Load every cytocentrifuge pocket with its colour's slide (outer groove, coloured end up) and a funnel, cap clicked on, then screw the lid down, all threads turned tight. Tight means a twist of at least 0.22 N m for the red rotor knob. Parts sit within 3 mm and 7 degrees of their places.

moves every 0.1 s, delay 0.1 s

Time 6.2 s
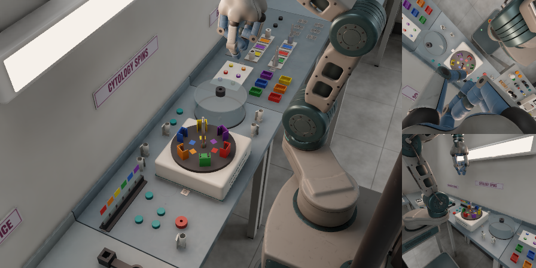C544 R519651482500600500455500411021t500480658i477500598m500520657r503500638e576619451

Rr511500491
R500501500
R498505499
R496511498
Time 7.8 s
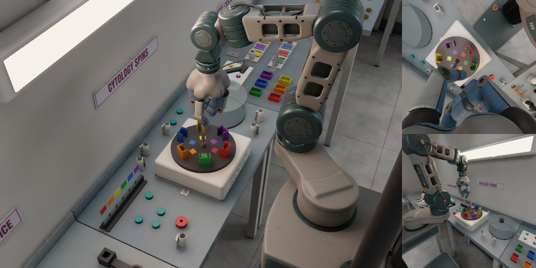C544 R500699475501600500455500411021t500480658i477500597m500520657r515500628e567618454

R499500500
hold
hold
hold
R497502500500503500500
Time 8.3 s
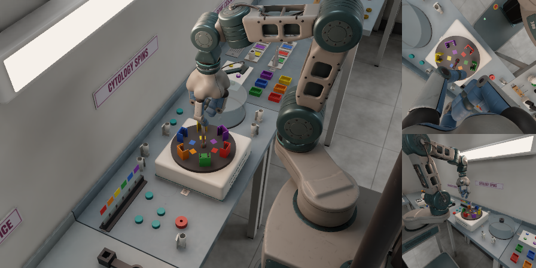C544 R500700475500600500455500411021t500480658i477500597m500520657r515500628e567618454

R491505499500508500500
R478512497500518500500
R466520495500529500500
R456529494500537500500
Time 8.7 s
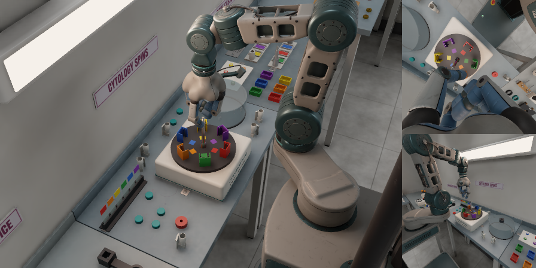C544 R495702474500600500444500417021t500480658i477500597m500520657r515500628e562617455

R450534494500541500500
R449537494500543500500
R448539493501544501500
R448539493501544501500
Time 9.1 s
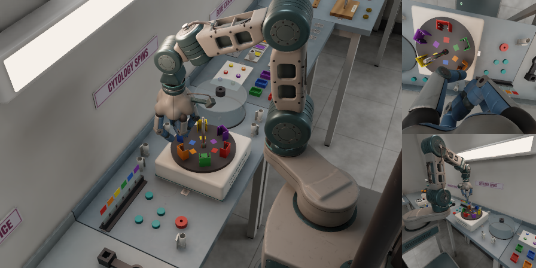C544 R476716471501600499408501461021t500480658i477500597m500520657r515500628e537618456

R449537493501543501500
R453532494501540501500
R459525495501535501500
R472515497500524502500
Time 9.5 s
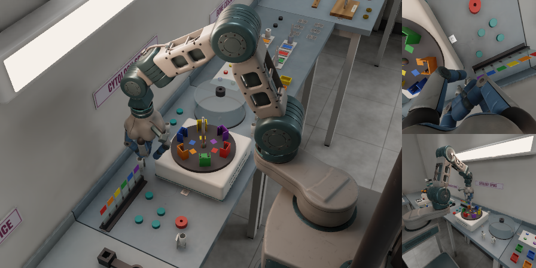C544 R455731468501600500402501522021t500480658i477500597m500520657r515500628e512625455

R485507498500513501500
R495501500500505501500
hold
hold
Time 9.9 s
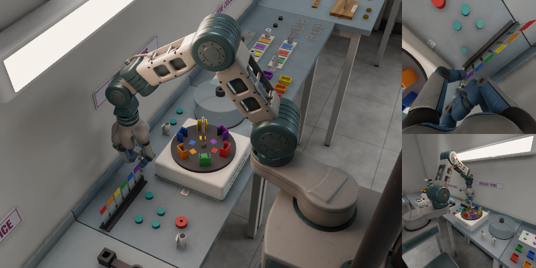C544 R447736467501600500410501545021t500480658i477500597m500520657r515500628e504629454

R500500500
hold
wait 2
R500504500501501500500
R500509500
